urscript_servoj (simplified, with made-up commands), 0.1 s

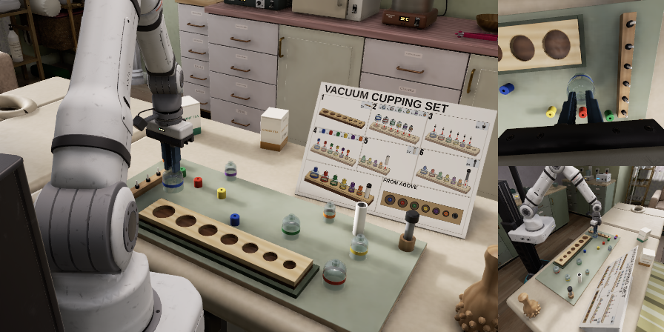R joints -10 39 104 0 37 31, 589 93 119, 0 0 -100, 36 93 0, 14. Torso joints 518. Base. Camera -394 -309 698, 86 18 -48, 21 -98 1
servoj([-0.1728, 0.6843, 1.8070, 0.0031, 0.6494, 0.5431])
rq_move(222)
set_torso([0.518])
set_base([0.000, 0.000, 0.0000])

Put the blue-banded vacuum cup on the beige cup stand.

servoj([-0.1800, 0.5825, 1.9764, 0.0037, 0.5858, 0.5498])
rq_move(235)
